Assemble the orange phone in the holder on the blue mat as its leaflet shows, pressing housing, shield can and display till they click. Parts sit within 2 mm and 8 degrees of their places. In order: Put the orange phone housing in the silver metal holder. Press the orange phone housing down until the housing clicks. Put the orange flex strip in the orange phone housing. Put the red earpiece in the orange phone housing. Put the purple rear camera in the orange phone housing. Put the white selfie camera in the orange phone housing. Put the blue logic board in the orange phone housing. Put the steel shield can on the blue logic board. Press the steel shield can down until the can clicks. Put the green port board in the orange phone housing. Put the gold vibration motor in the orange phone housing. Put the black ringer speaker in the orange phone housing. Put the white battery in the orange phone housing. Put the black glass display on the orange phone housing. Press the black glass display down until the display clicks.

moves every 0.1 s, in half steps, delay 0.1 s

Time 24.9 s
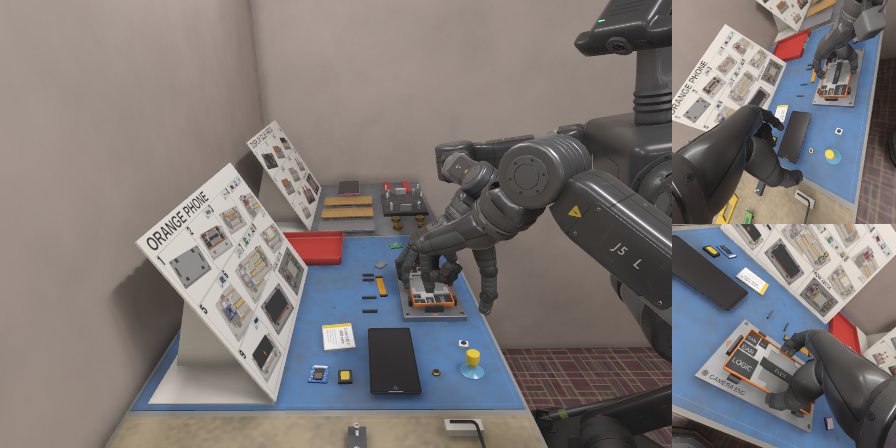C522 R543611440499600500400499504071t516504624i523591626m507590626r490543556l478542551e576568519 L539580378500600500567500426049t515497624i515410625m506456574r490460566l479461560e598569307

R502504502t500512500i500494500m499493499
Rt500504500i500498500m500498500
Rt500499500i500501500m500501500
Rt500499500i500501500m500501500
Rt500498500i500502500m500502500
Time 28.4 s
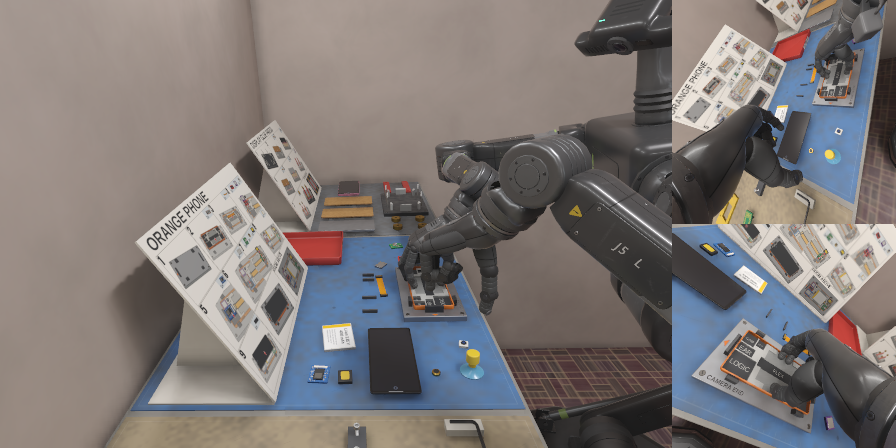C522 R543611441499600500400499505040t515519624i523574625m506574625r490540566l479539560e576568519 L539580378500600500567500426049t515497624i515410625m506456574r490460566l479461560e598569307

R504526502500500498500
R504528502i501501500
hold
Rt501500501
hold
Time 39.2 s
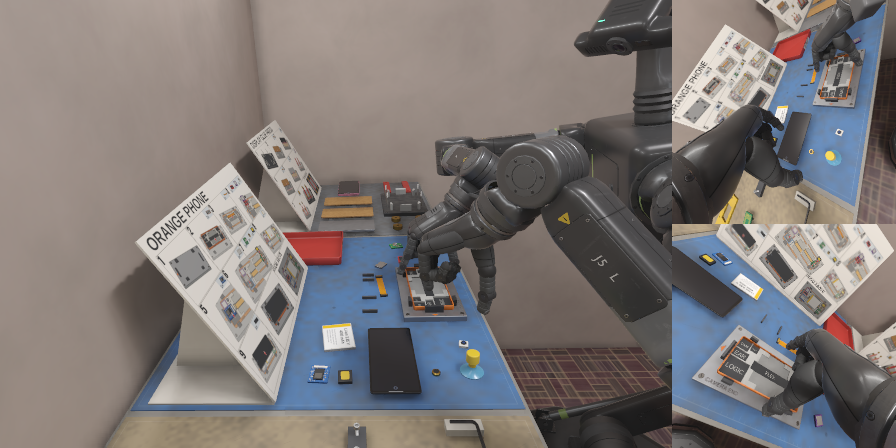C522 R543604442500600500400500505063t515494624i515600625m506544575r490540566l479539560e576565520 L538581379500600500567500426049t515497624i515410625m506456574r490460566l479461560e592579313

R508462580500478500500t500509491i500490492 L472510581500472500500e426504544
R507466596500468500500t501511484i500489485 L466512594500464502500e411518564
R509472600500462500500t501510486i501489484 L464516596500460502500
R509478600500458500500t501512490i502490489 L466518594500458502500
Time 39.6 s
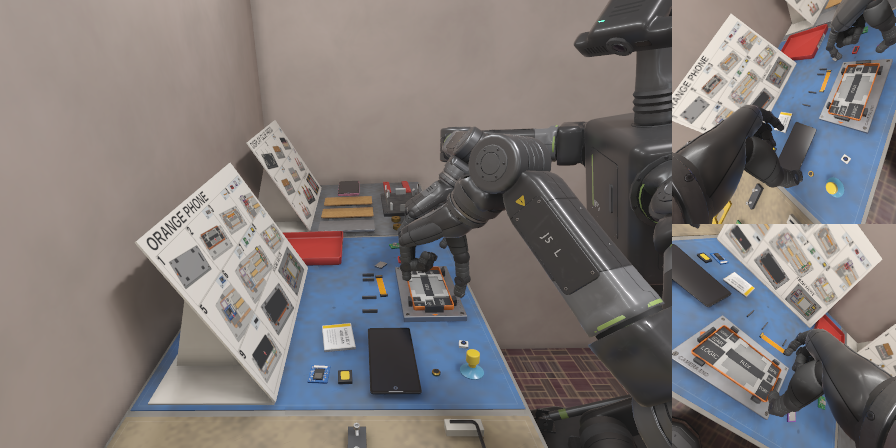C522 R544596456500600500400500491039t516509616i515584618m506544575r490540566l479539560e583561536 L533583393501600500579499438049t515497624i515410625m506456574r490460566l479461560e578579320

R509482596498458500500t501512496i502490496 L468520590500458502500e424514588
R509486598498456500500t500506500i500498500 L468524588500458502500e434492577
R509488598500456500500t500505498i500495498m500500498r500501499l500500499 L468528586500458502500e439480573
R509492600500458500500t500497500i500498500m500500499r500501500l500499500 L468534588500460500500e444480579
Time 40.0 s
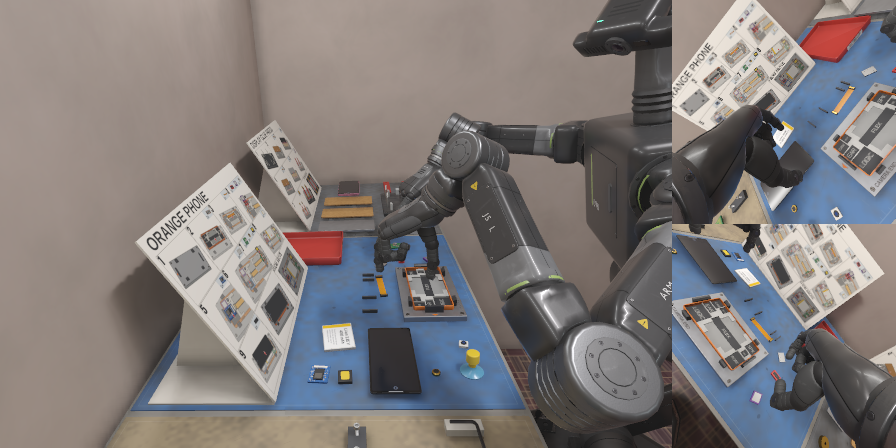C522 R545593478500600500409500459020t517523607i517573608m506544575r490540566l479539560e605561559 L524588414500600500594500467049t515497624i515410625m506456574r490460566l479461560e559580341

R507492596500460500500t500500499i500495500 L470540586500460500500e450482582
R506494588500466500500t500500501i500497501m500500501l500500501 L470546584500462502500e458490582
R505496572500474500500t500504500 L472554575500468502500e470508582
R504498552500484500500t501504499i501495498m501500500l500500499 L475558563500476502500e483522569
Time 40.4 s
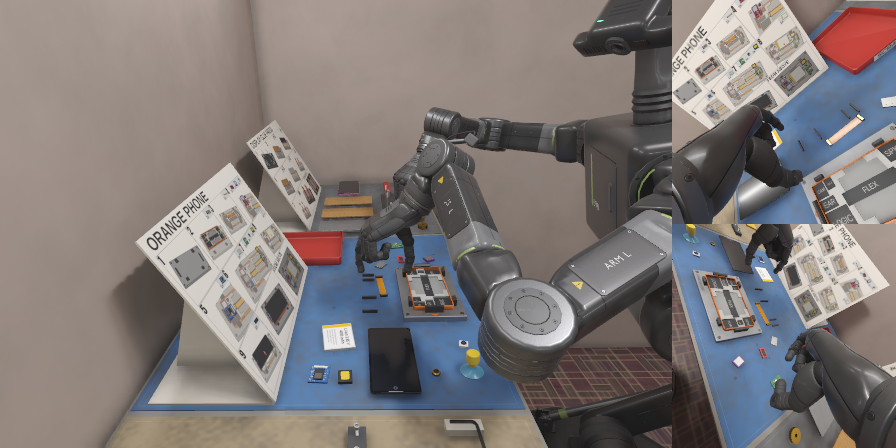C522 R546592495500600500421500439018t517523606i517568608m506544574r490541566l479539560e617562566 L519596429500600500600500491049t515497624i515410625m506456574r490460566l479461560e551578354

R504496536500490502500t501512496i502488495m500500497r500500497l501500497 L482558549502484502500
R503498518t500499500i500499500m500500501r500499500l501500500 L489548529
Rt500498501i499504502m500500501l500500501 L495534514
Rt500495502m500500502 L498518504500500500500
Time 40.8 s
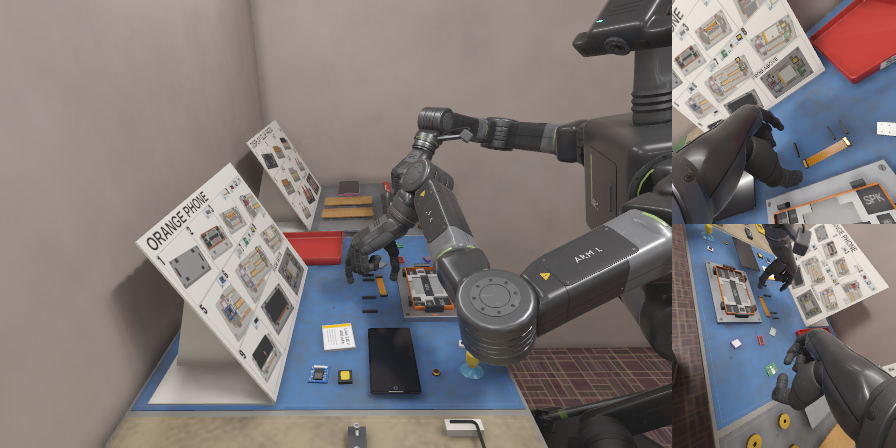C522 R546592503499600499426499433009t517529605i518562606m506543573r490540565l479539559e622562568 L514608440499600500600501503049t515497624i515410625m506456574r490460566l479461560e550583365

hold
hold
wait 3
R502498496 L502498496
L500498494
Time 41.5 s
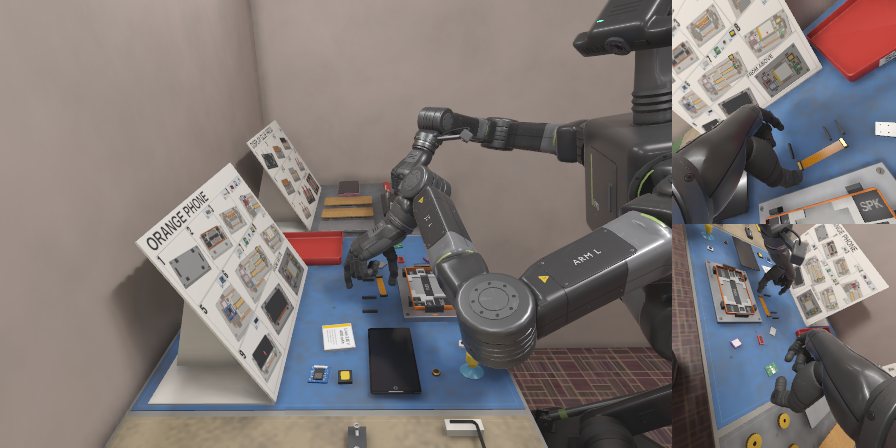C522 R546592503499600499426499433014t517526606i517567608m506543574r490540566l478539560e622562568 L514609440500600500600500503049t515497624i515410625m506456574r490460566l479461560e550584365

hold
hold
R500498498
hold
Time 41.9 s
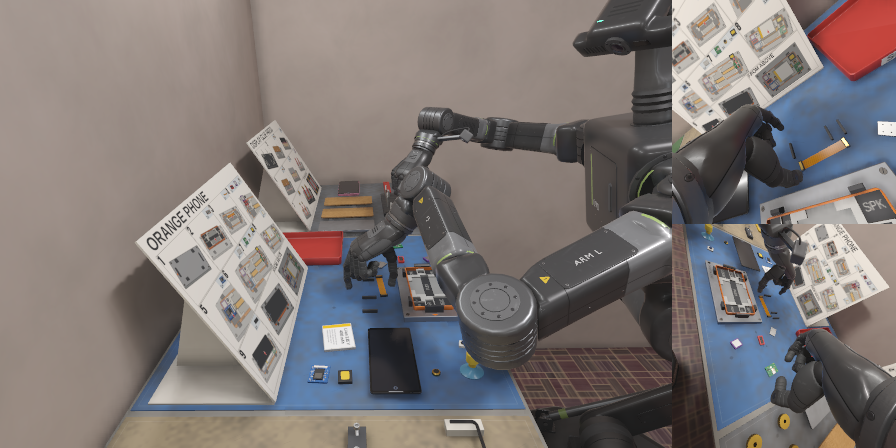C522 R546592503499600499426499433014t517526606i517567608m506543574r490540566l478539560e622562568 L514610440500600500600500503049t515497624i515410625m506456574r490460566l479461560e550584365

L502502500
L504512500
L504520500
L504522500
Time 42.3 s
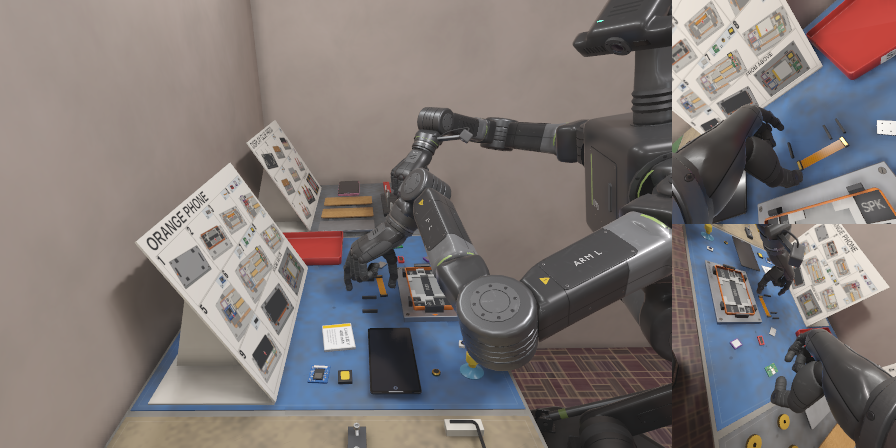C522 R546592503499600499426499433014t517526606i517567608m506543574r490540566l478539560e622562568 L514611440500600500600500503049t515497624i515410625m506456574r490460566l479461560e550584365

L502518500
L502512500
L500506498
L498502498
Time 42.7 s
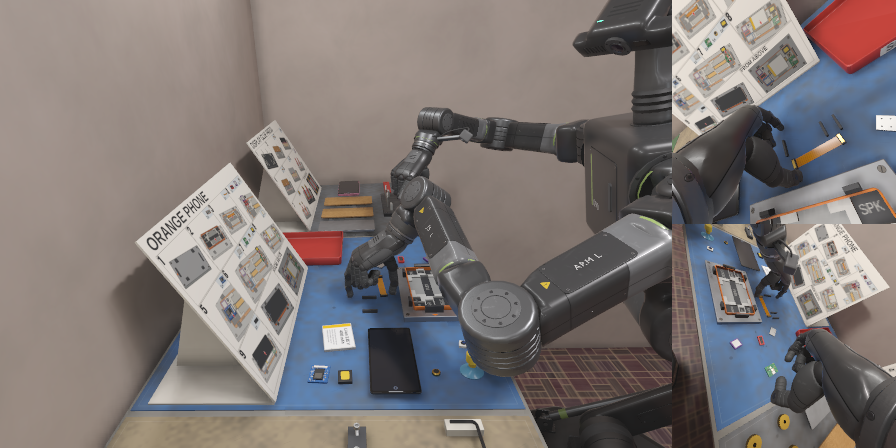C522 R546592503499600499426499433014t517526606i517567608m506543574r490540566l478539560e622562568 L514615440500600500600500503049t515497624i515410625m506456574r490460566l479461560e551586365

L492498498
L486498501
L482498503
L482498503
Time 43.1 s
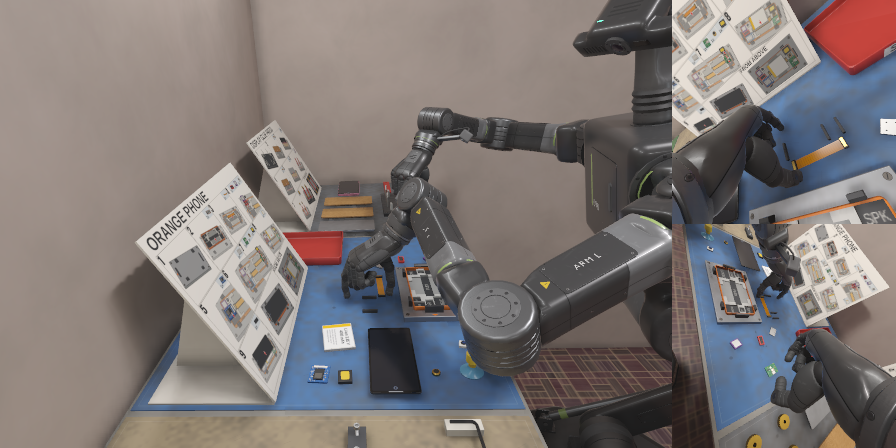C522 R546592503499600499426499433014t517526606i517567608m506543574r490540566l478539560e622562568 L511615440500600500600500503049t515497624i515410625m506456574r490460566l479461560e551586365

L484498503
L488498501
L494496500i500499500
L502494498
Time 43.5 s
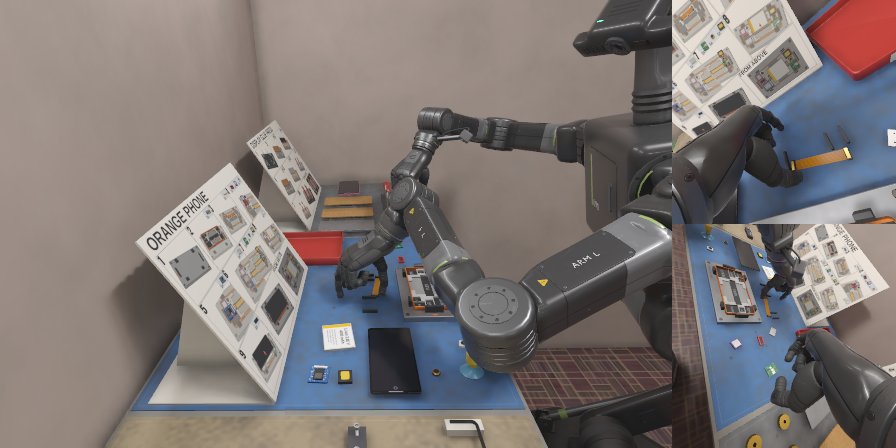C522 R546592503499600499426499433014t517526606i517567608m506543574r490540566l478539560e622562568 L509615441500600500600500503049t515497624i515410625m506456574r490460566l479461560e550586366

L506486498
L506478498
L504478498
hold
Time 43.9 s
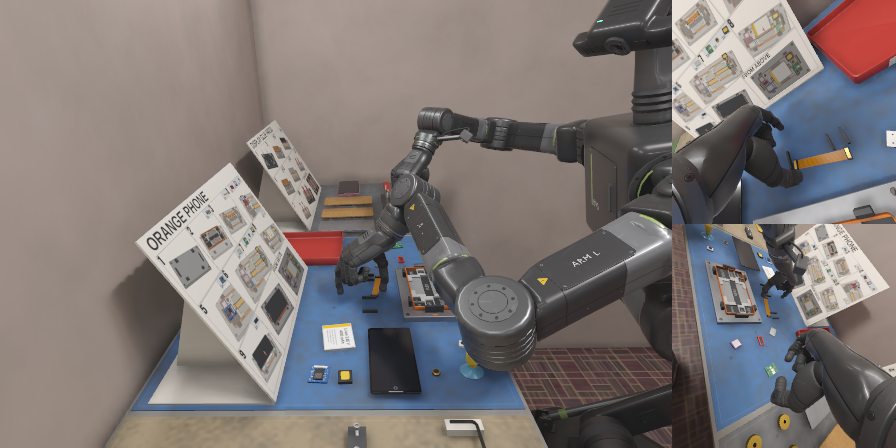C522 R546592503499600499426499433014t517526606i517567608m506543574r490540566l478539560e622562568 L509612441500600500600500503049t515497624i515409625m506456574r490460566l479461560e550585366

hold
hold
L500494500t500497497i500505492
L502490500500502500500t500492491i500511484
L506490498500504500500t501488483i501511483e498490494
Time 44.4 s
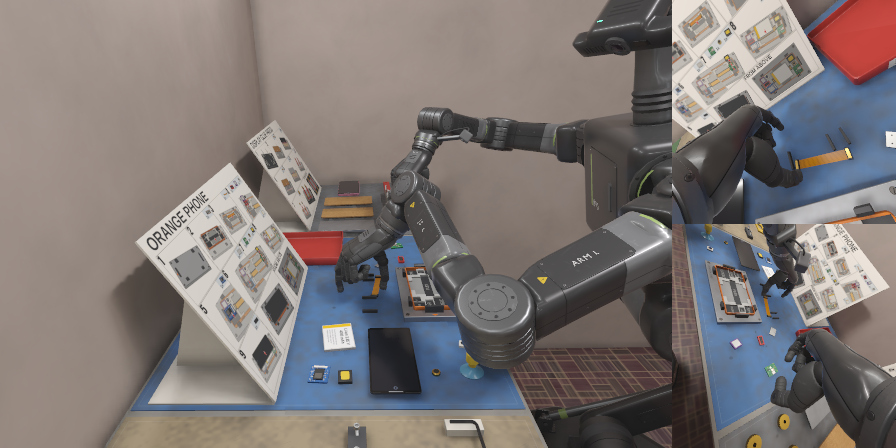C522 R546592503499600499426499433014t517526606i517567608m506543574r490540566l478539560e622562568 L509611441500600500600500503045t515495623i515414622m506456574r490460566l479461560e550584366

L510494496500506500500t500490485i501510489
L514498495500512500500t501490490i502510496
L516502495500516500500t500490497i501511500
L518504495500518500500t501488499i501507500
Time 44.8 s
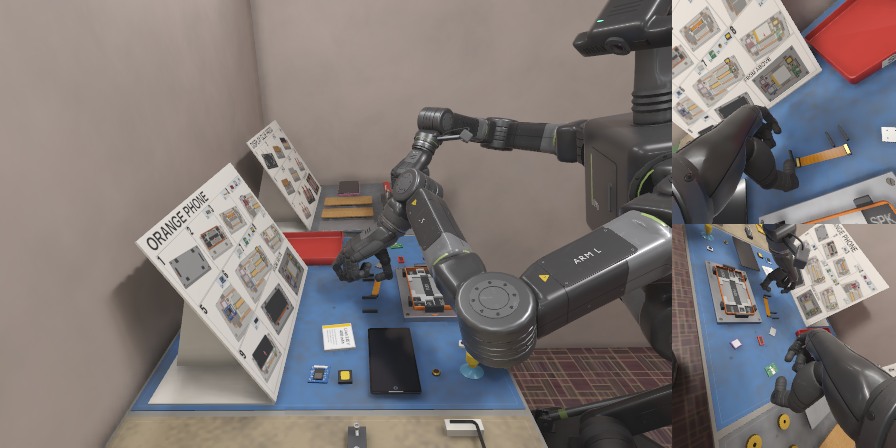C522 R546592503499600499426499433014t517526606i517567608m506543574r490540566l478539560e622562568 L511610441500600500600500498026t516483607i516426608m506456574r490460566l479461560e550583365

L518504497500520500500t501491500i500505500
L516504497500518500500t500501500i500502499
L514506497502516500500t500498498i502509496m500500498r500499498l500500498
L510508496502510498500t500502500i500502500m501500500r500499500l501500500
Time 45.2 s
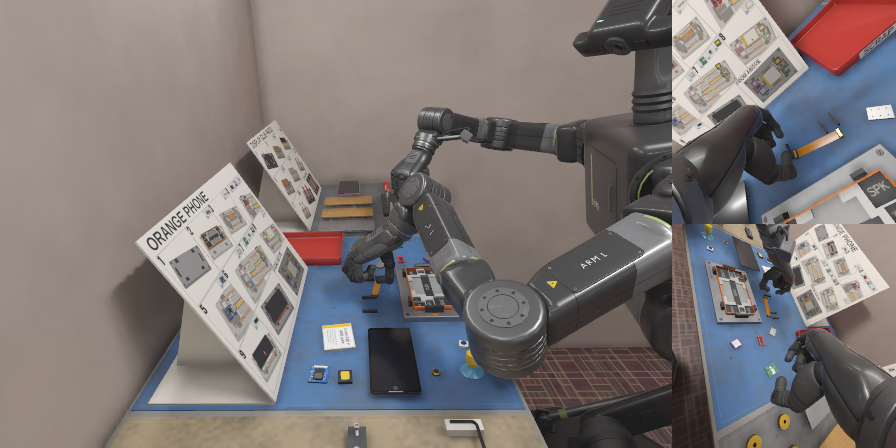C522 R546592503499600499426499433014t517526606i517567608m506543574r490540566l478539560e622562568 L514612440500600500599500485012t517472606i517434608m506457574r490460566l479461560e551584361

L508508496500508498500t501498500m500500501
L506506498t501497500i500502501m500500501l500500501
L506504500t501489496i502510496m500500497r500500497l500500498
L504502500t500499500i500501500m500499500r500501500l499500500
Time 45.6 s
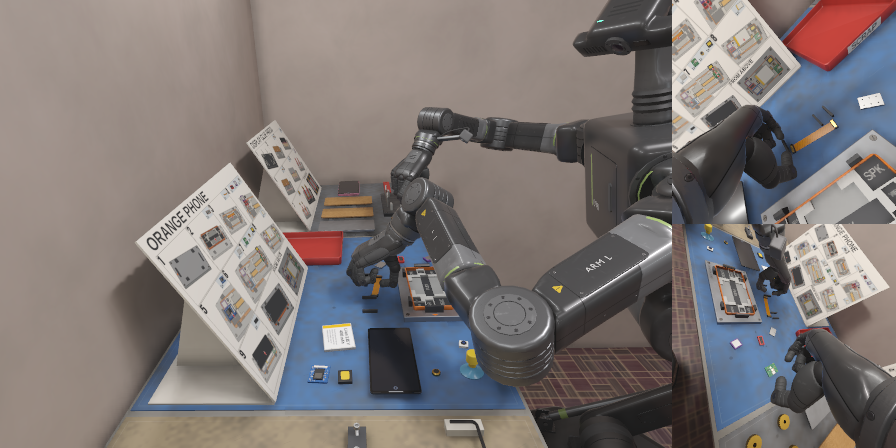C522 R546592503499600499426499433014t517526606i517567608m506543574r490540566l478539560e622562568 L515614440500600500598499479010t518472606i518437607m506457574r490459566l479461559e552585359

Li499496501m500500501l500500501
Lr500500502
hold
hold
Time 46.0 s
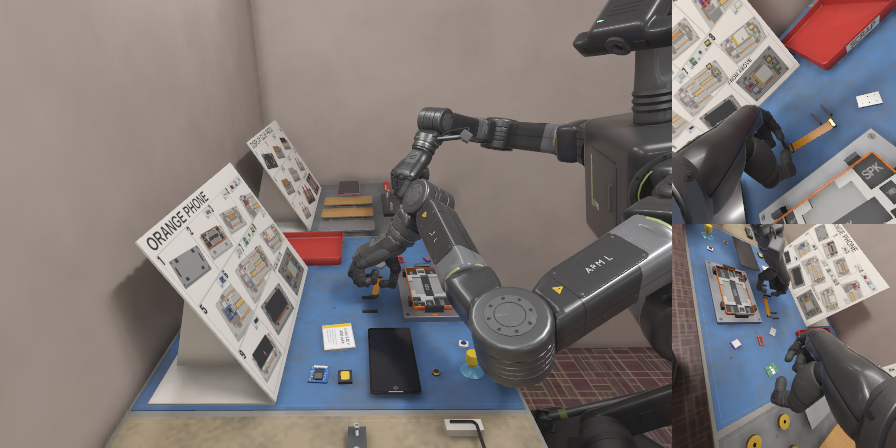C522 R546592503499600499426499433014t517526606i517567608m506543574r490540566l478539560e622562568 L516614440500600500598500479008t518470606i518437607m506457574r490460566l478461560e552585358

L502504498
L502510498
L502514498
L500514498
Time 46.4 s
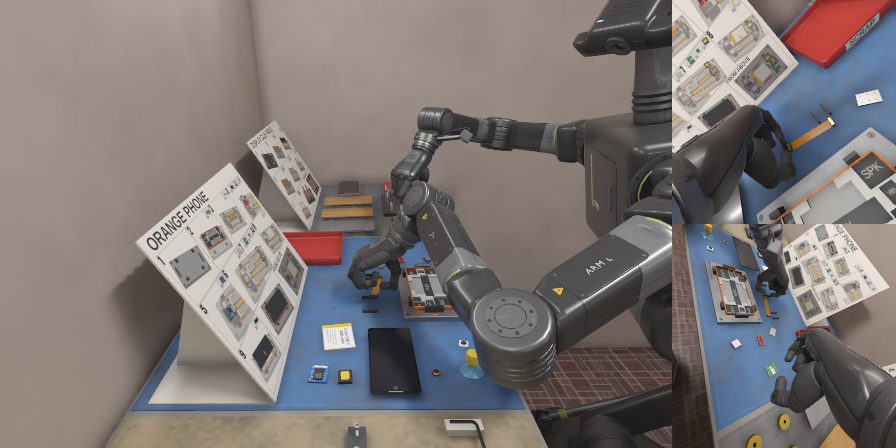C522 R546592503499600499426499433014t517526606i517567608m506543574r490540566l478539560e622562568 L516616440501600500598499479009t518471606i518436607m506457574r490460566l479461560e553586358

L500514498
L500512498
L502508498
hold
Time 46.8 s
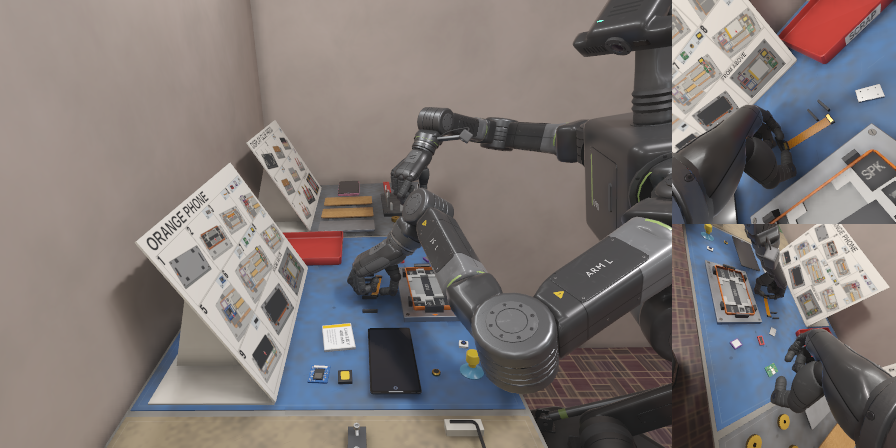C522 R546592503499600499426499433014t517526606i517567608m506543574r490540566l478539560e622562568 L515619440500600500598499479009t518471606i518436607m506457574r490460566l479461560e553587358

L502500500
hold
Lt500495500i501504500
hold
L502498498i501504500
Lt500498500i500504500
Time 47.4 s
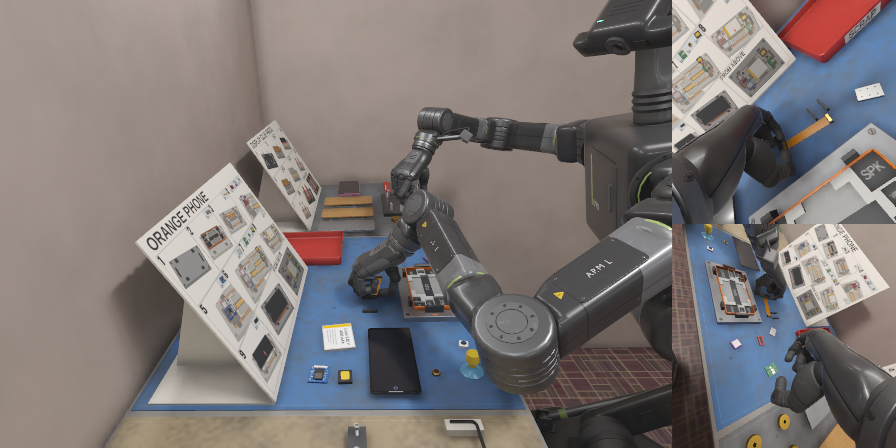C522 R546592503499600499426499433014t517526606i517567608m506543574r490540566l478539560e622562568 L516619440500600500598499479005t518467606i518439607m506457574r490460566l479461560e553588358

Lt500502500i500501500l500500499
Lt500499498i500503498m500500498r500500498l500500498
Lt501496497i501505497m500500497r500500497l501500497
Lt501494497i501506497m500500497
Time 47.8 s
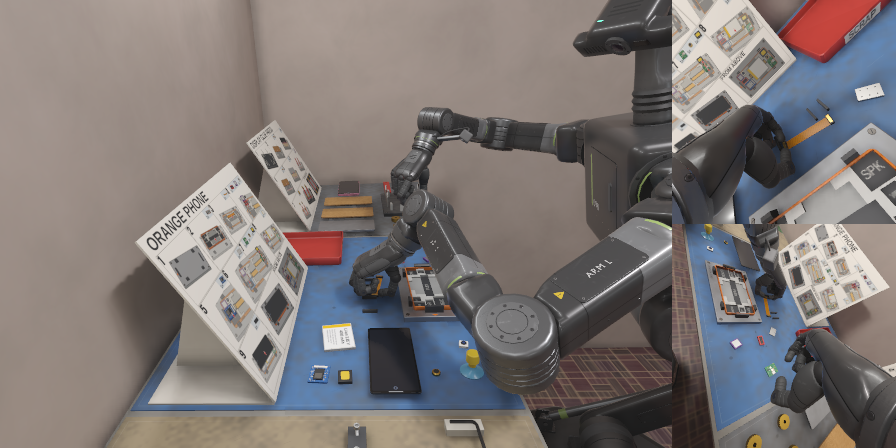C522 R546592503499600499426499433014t517526606i517567608m506543574r490540566l478539560e622562568 L516619440501600500598499479004t518468606i518440607m506457573r490460565l478461559e554588358

Lm500500497r500500497l501499497
Lm500500497r500500497
Lm500500497l500500498
Lm500500497r500500497l500500498
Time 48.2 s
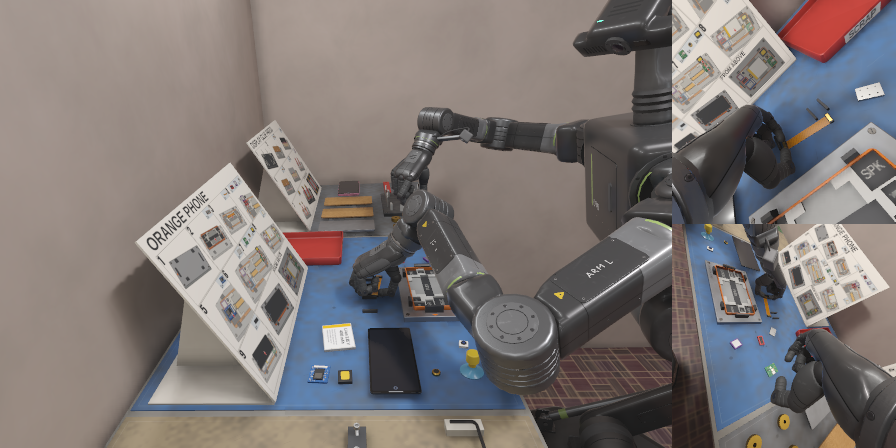C522 R546592503499600499426499433014t517526606i517567608m506543574r490540566l478539560e622562568 L516619440500600500598499479004t518467606i518440607m506457570r490460562l479460556e554588358

hold
L502496500m500500497r500500497l500499498
L502486498
L506476498m500500497r500499498l500499498
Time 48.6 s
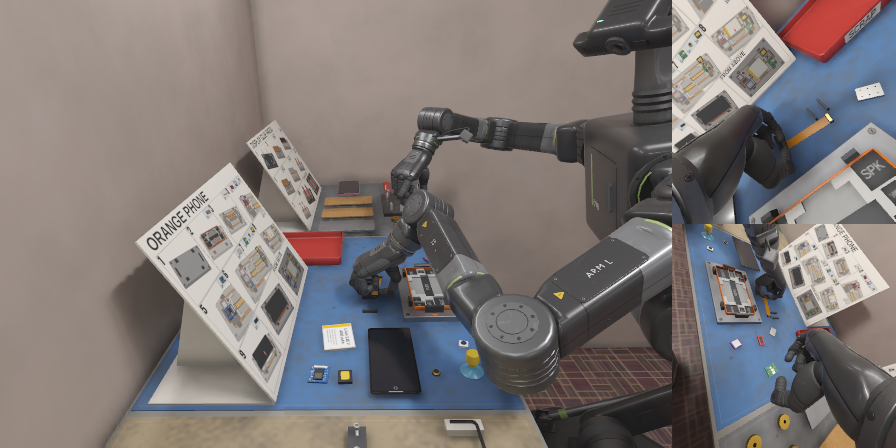C522 R546592503499600499426499433014t517526606i517567608m506543574r490540566l478539560e622562568 L516619440501600500598499479004t518467606i518440607m506457566r490460559l479459553e553588358

L522464491500498498500
L541460486498496496500
L561462479494490490500t500495497m500499499r499499499l500499499e492480500
L575472476491486484500e488472503
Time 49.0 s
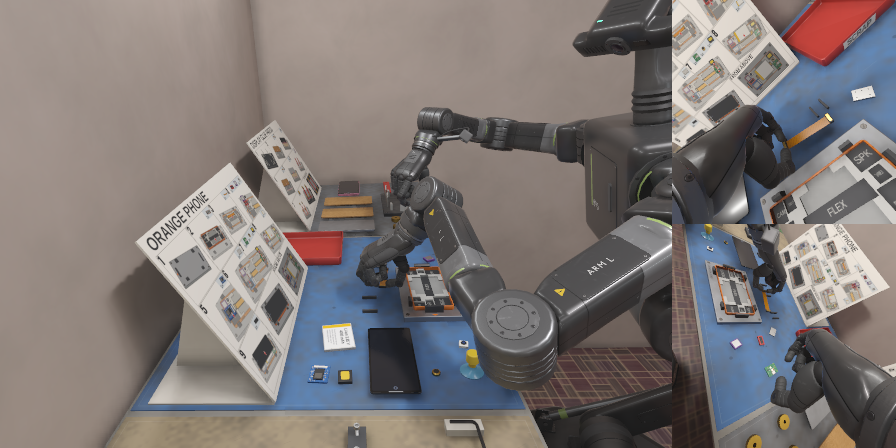C522 R546592503499600499426499433014t517526606i517567608m506543574r490540566l478539560e622562568 L521612438502600499598498481004t518467606i518440607m506457564r491459557l478459552e553586358

L577482474491484482500e486462501
L571490475491486482500m500499499r500499499e486456497
L561496479493488484500e488460497
L551500482493490486500e492466496
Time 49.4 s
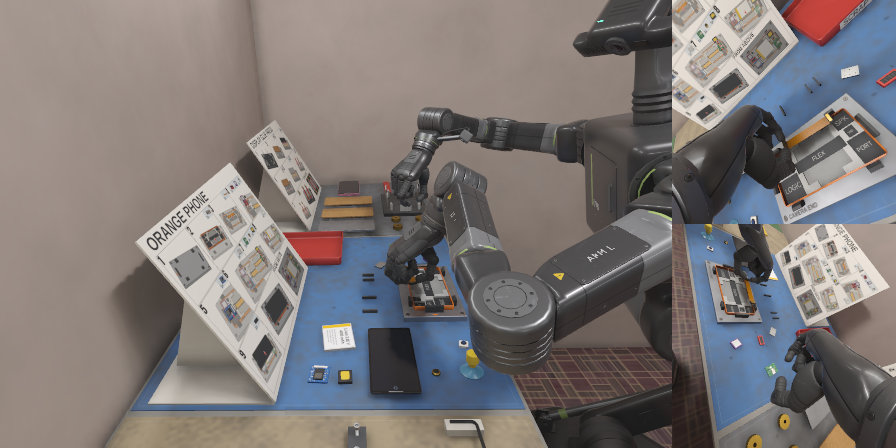C522 R546592503500600499426499433014t517526606i517567608m506543574r490540566l478539560e622562568 L536609433514599494599486492004t518467606i518440607m506455563r490458556l478458551e550579357

L537506486e496476496
L526506491498496494500e498484494
L514504495
hold
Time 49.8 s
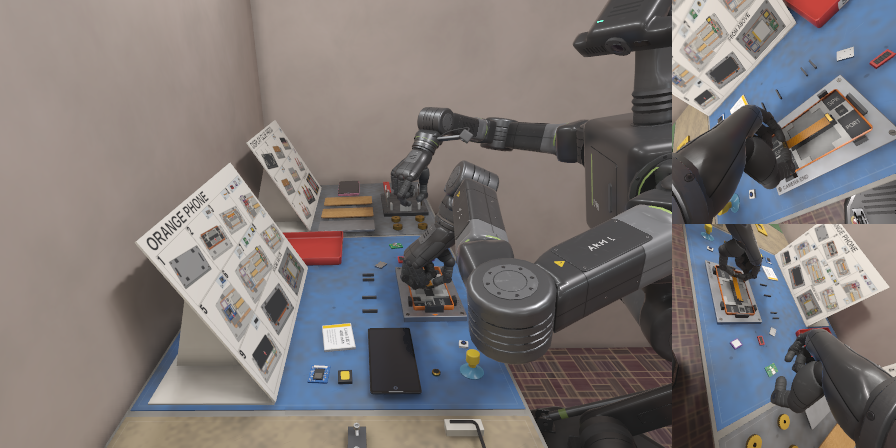C522 R546592503499600499426499433014t517526606i517567608m506543574r490540566l478539560e622562568 L543610431519598493598481496005t518467606i518440607m506455562r490458556l478458551e549574356

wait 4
L502500500
hold
hold
hold
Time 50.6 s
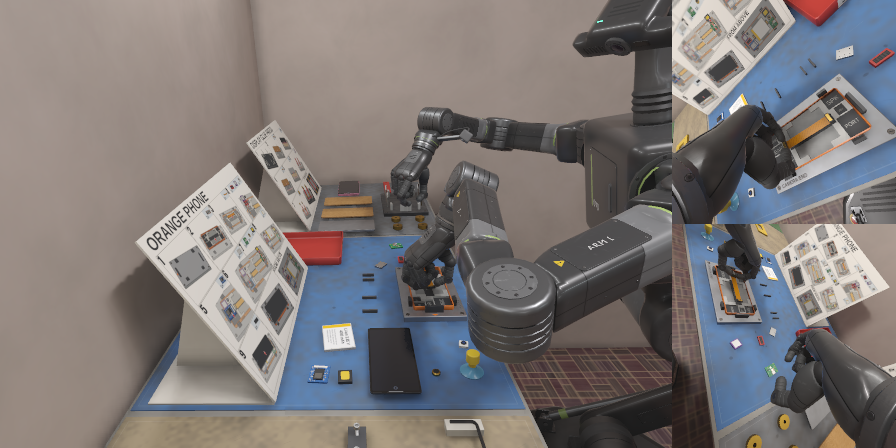C522 R546592503499600499426499433014t517526606i517567608m506543574r490540566l478539560e622562568 L543611431520598493598480496005t518467606i518440607m506455562r490458556l478458551e549574356

L500502498502502500500e502496492
L500508498506504500500e505492486
L500510498e503488486
L502508500e500488492
L502506500
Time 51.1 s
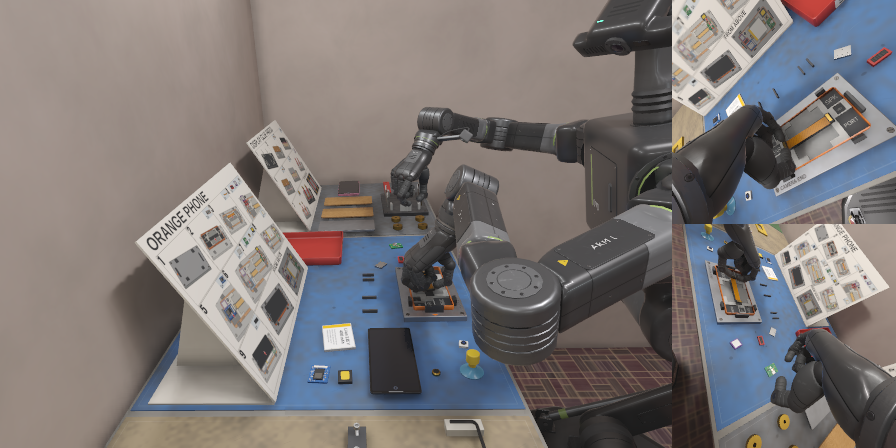C522 R546592503499600499426499433014t517526606i517567608m506543574r490540566l478539560e622562568 L543612431520598495598480494005t518467606i518440607m506455562r490458556l478458551e550572354

hold
L500502498
L498500498
L496498498
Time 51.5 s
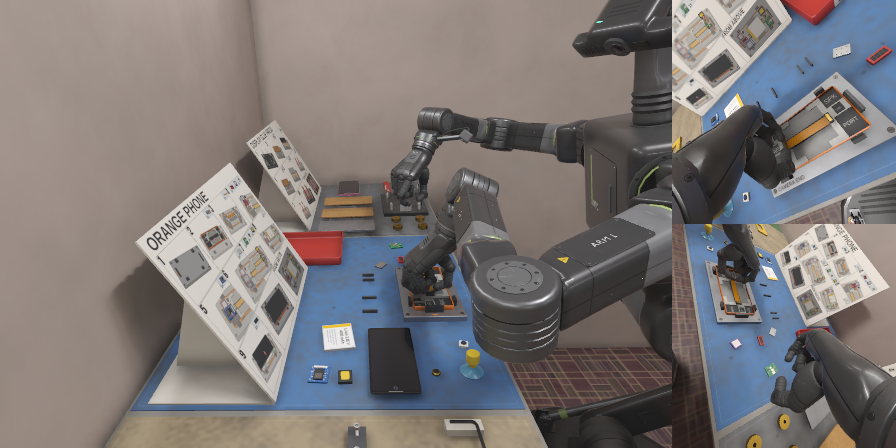C522 R546592503499600499426499433014t517526606i517567608m506543574r490540566l478539560e622562568 L543613431520598495598480494005t518467606i518440607m506455562r490458556l478458551e550572354

L498498500500500502500
L502498500501500512500
L504500498503502520500
L506502498503502520500
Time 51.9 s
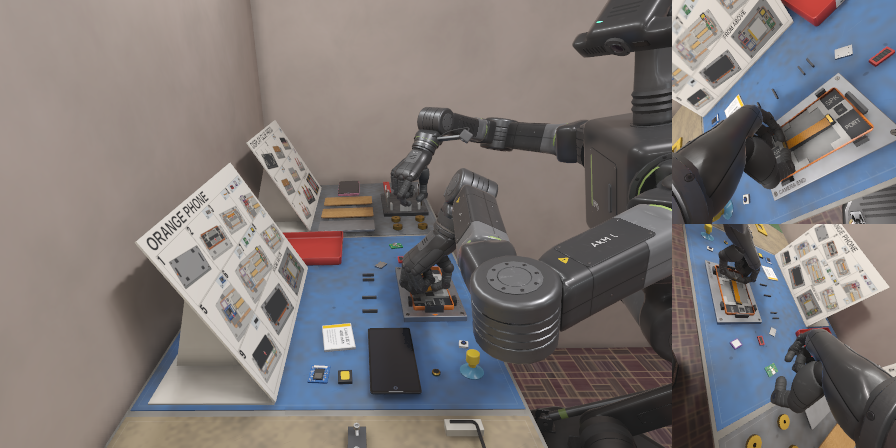C522 R546592503499600499426499433014t517526606i517567608m506543574r490540566l478539560e622562568 L542613431517598495598483494005t518467606i518440608m506455562r490458556l478458551e550572354

L504502498505500512500
L504502500
L504500502504500498500
hold
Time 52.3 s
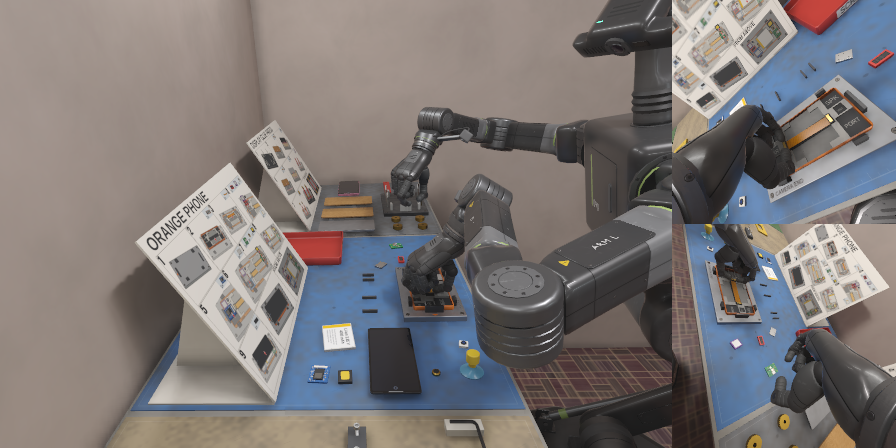C522 R546592503499600499426499433014t517526606i517567608m506543574r490540566l478539560e622562568 L542614431508600497599492493005t518467606i518440608m506455562r490458556l478458551e550573353

L504500500
L502500500504500500500
L502502500
L502500500504500500500
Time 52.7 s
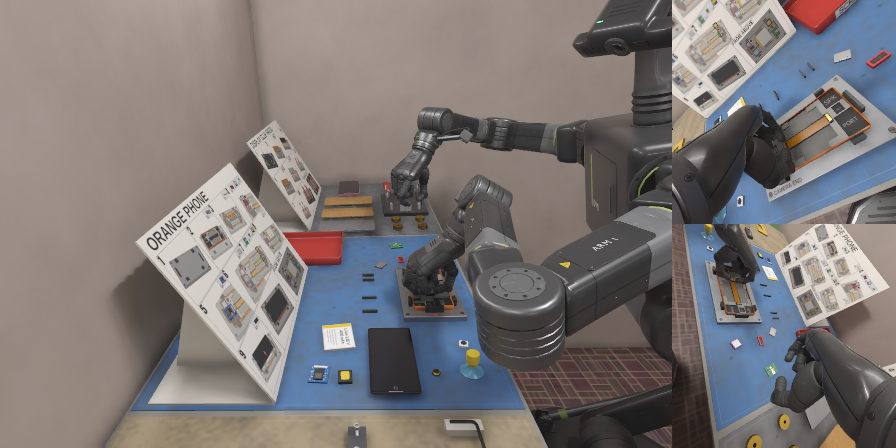C522 R546592503499600499426499433014t517526606i517567608m506543574r490540566l478539560e622562568 L543615431509600499599491493004t518467606i518440608m506455562r490458556l478458551e551573352

hold
L500498500
hold
L500498500500500502500t499495498i501507497r500499500
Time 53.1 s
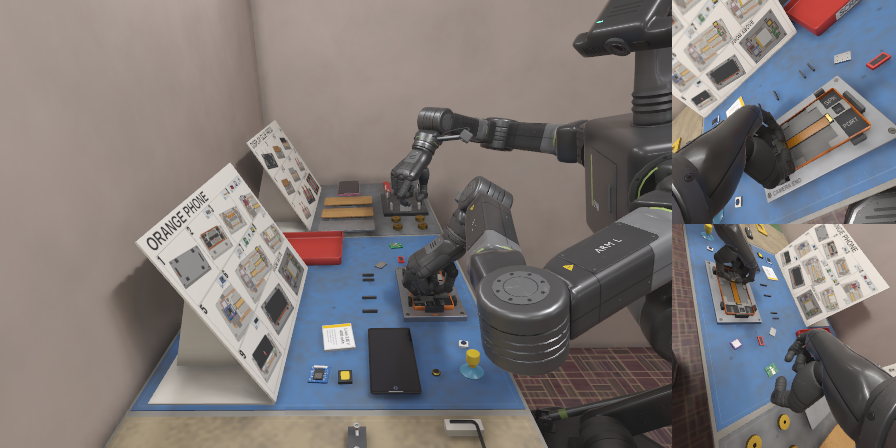C522 R546592502499600499426499433014t517526606i517567608m506543574r490540566l478539560e622562568 L543615431509600501599491493004t518467606i518440608m506455562r490458556l478458551e551574351

L500498500500500506500
L502498500500500508500
L504498500500500510500t499496498i501505498
L504498500500500508500t500498499i500501499
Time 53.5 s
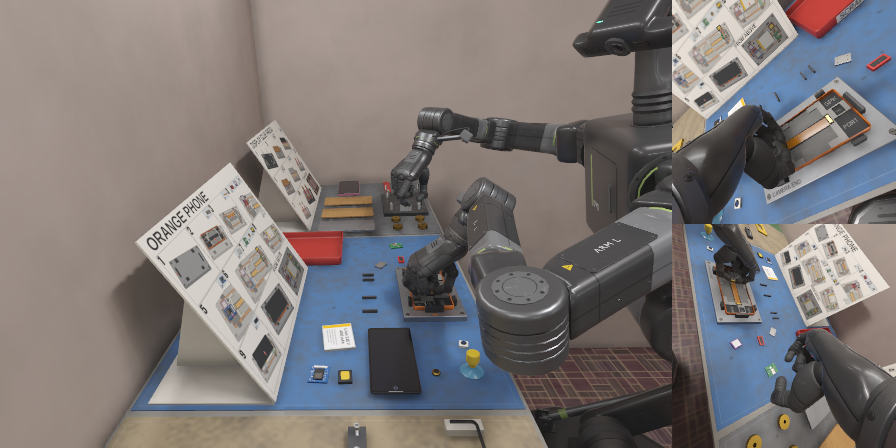C522 R546592503499600499426499433014t517526606i517567608m506543574r490540566l478539560e622562568 L542615432505600501600495493005t517468607i518441608m506455562r490457556l478458551e551574352

Lt501500500i500499500
Lt501501500i500498500
Lt501502500
Lt500501500i500498500m500501503r500501502l500501501
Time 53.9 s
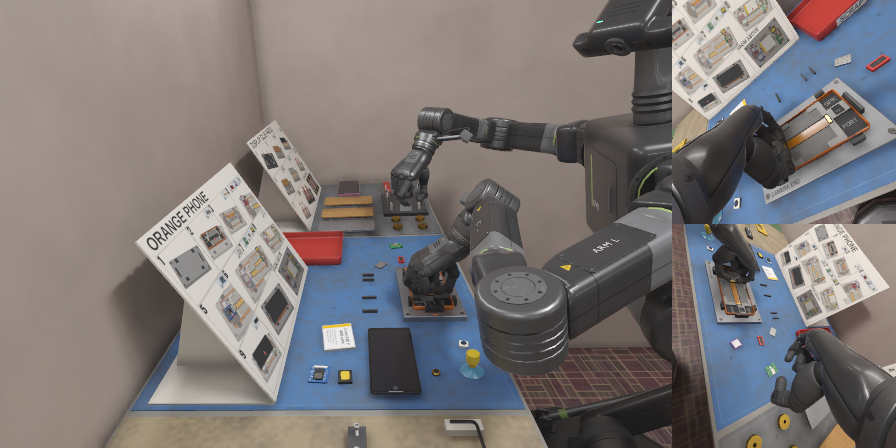C522 R546592503499600499426499433014t517526606i517567608m506543574r490540566l478539560e622562568 L543615432503600501600498493006t518468607i518439608m506455562r490457556l478458551e551574352

Lm500501506r500502505l501502505
Lm500500507r500501504l500501503
Lm500500506r500503504l501502505
Lm500500505r500502504l500501504
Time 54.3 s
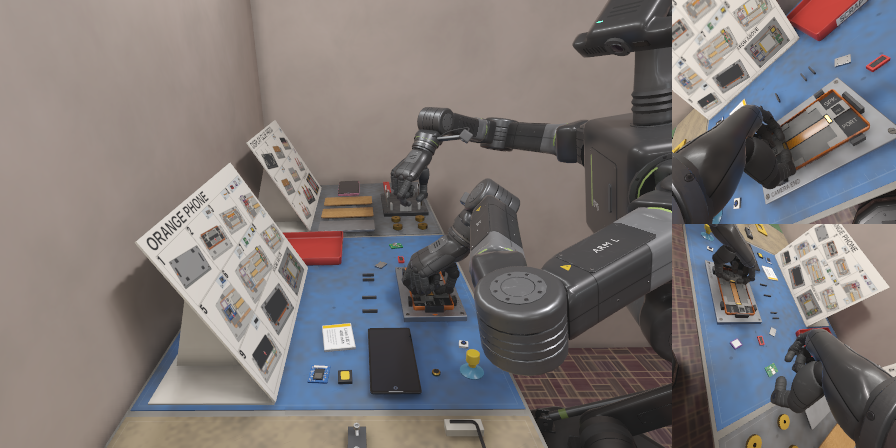C522 R546592503499600499426499433014t517526606i517567608m506543574r490540566l478539560e622562568 L543615432503600501600497493007t518469607i518438608m506456569r490459560l478459555e551574352

Lm500501504
Lm500501503
R500500492502506500500t500503500i500498500 L500492496t499505501i499495500m500500502r500500502l501500501
R493502478502512500500t500506498i501495498m500500499r500501499l501500499 L500480494l501500501
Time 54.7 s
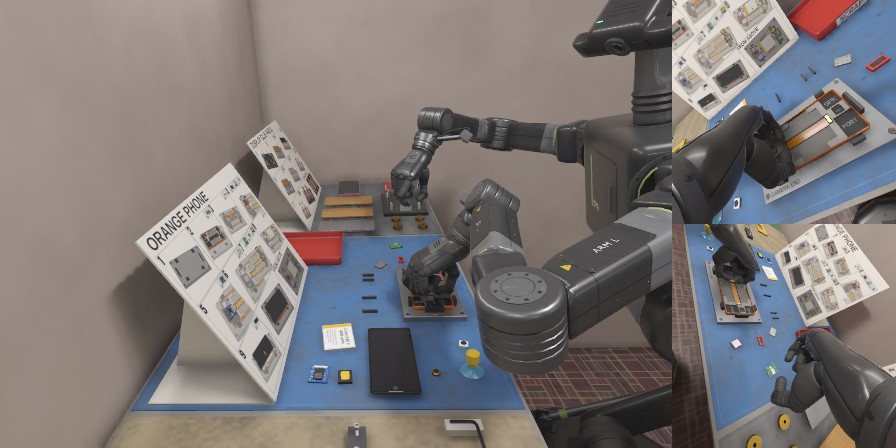C522 R546592503499600499426499433014t517526606i517567608m506543574r490540566l478539560e622562568 L543615432503600501600497493006t518469607i518438608m506457573r490461564l478461558e551574352

R484508461500526500500t500502500i500498500m499500500r500501500l501500500 L501462480500504500500t499504500r500499501
R478516451500544500500t500502499i500497499m500500499 L500446460500508500500t500502499r500499501
R475522445500556500500t501509497i502491496m500500498r500500498l500501498 L497438438500518500500e534454420
R475528445500562500500t500500501i500500501m500500501r499500500l499500500 L496442422500528502500e561452389
